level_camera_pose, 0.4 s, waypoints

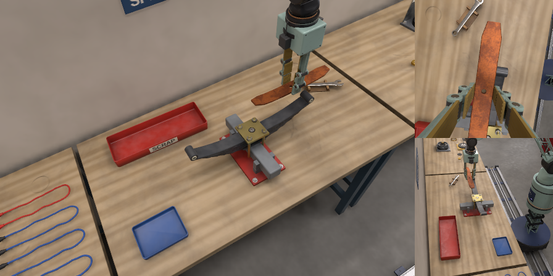R 225 714 766, 2 100 0, 47 -1 -89, 44. Base. Camera 960, -7 79 61, 100 9 0
R556678442502600500547499411044 B500500500

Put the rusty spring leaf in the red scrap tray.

R516687441500600500545500411035
